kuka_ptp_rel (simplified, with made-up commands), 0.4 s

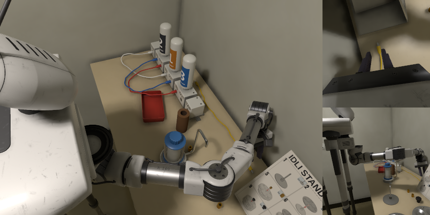R joints 39 96 -99 77 81 -97 129, 843 -96 83, -1 -38 -92, -100 4 0, 29. Torso joints 667. Base. Camera 287 -384 968, 25 59 -77, 93 -38 2

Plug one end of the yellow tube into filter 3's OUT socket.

PTP_REL {A1 0.23, A2 -1.44, A3 -1.21, A4 0.47, A5 -0.96, A6 1.27, A7 1.25}
SET_torso({t1 1.3})
